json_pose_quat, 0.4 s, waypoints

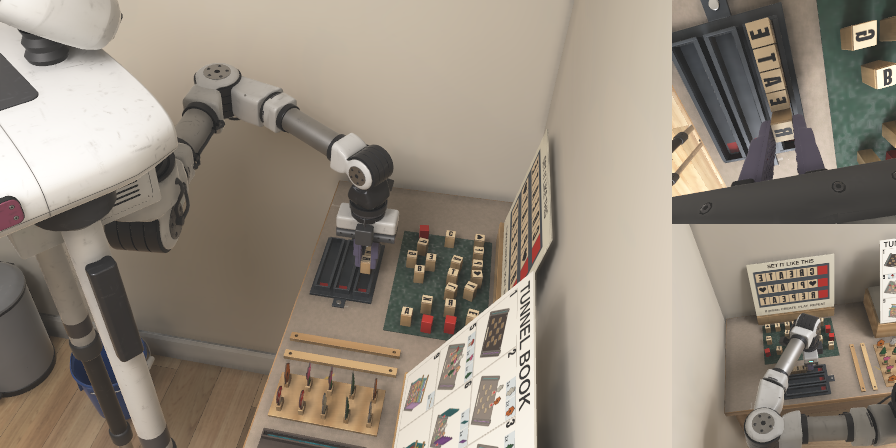R 610 -125 57, 0 0 -100, 62 -78 0, 19. Base. Camera -41 -838 966, 48 59 -65, 78 -63 0
{"arm": {"position": [0.610, -0.125, 0.057], "rotation": [0.001, -0.944, -0.330, 0.001], "gripper": 0.019}, "base": [0.000, 0.000, 0.000]}

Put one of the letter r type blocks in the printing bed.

{"arm": {"position": [0.611, -0.124, 0.038], "rotation": [0.001, -0.944, -0.330, 0.000], "gripper": 0.012}}
